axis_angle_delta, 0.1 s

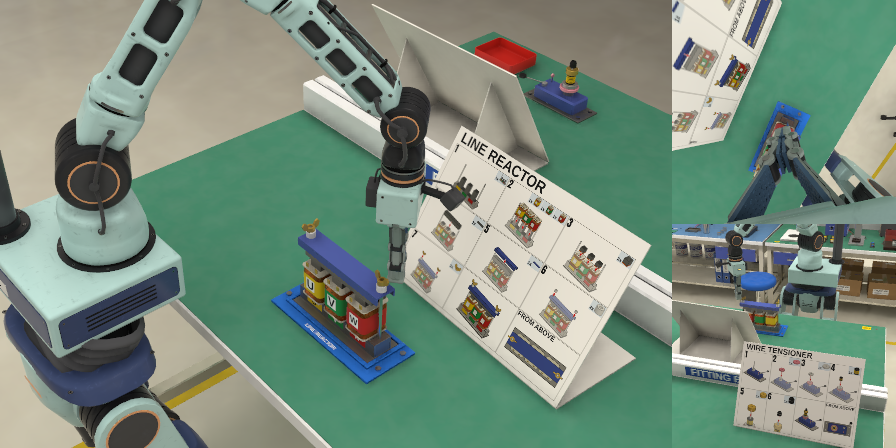R 372 -291 185, 0 0 -100, -78 -62 0, 0. Base. Camera -453 -1120 1165, 51 61 -61, 77 -64 0

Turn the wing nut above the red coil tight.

position: -2.2 -0.6 0.0; rotation: -0.04 0.00 1.00 7.9; gripper: 0.0
base: 0.0 0.0 0.0
